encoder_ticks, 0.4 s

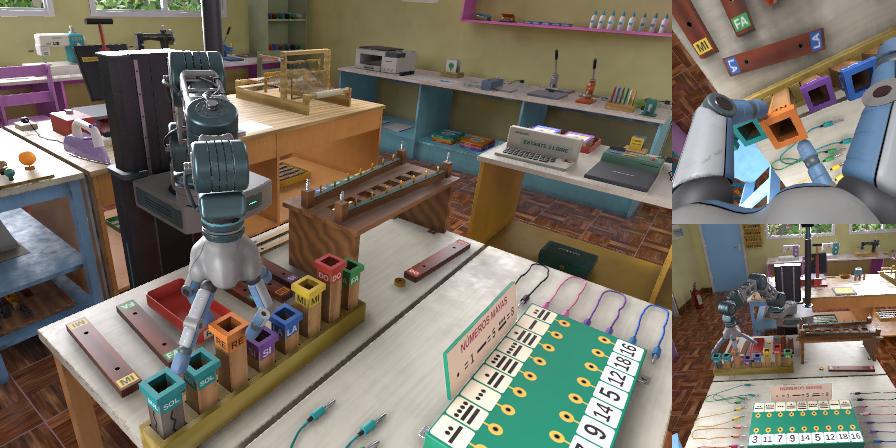R joints 32 -3 39 72 0 69 -50, 616 -318 170, 0 0 -100, 93 36 0, 60, tips 0 -40 157, 124 0 138, 0 39 158, -124 0 138. Torso joints 568. Base. Camera 1121 -672 642, -58 69 -44, 75 66 5
2409,2016,2495,2863,2053,2833,1475,60,0,-40,157,124,0,138,0,39,158,-124,0,138,568,0,0,2048

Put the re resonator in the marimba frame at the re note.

2409,2017,2495,2866,2050,2829,1478,50,0,-35,157,125,0,138,0,33,158,-125,0,138,568,0,0,2048
